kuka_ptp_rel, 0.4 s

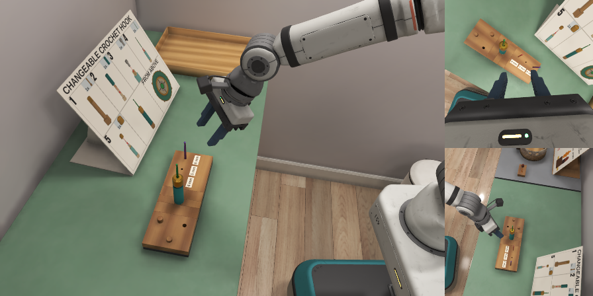R joints 14 15 106 7 34 131, 617 -125 1031, 43 -4 -90, 45 -86 25, 45. Torso joints 443. Camera 620 448 1590, -5 -68 -73, -100 1 5

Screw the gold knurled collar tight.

END
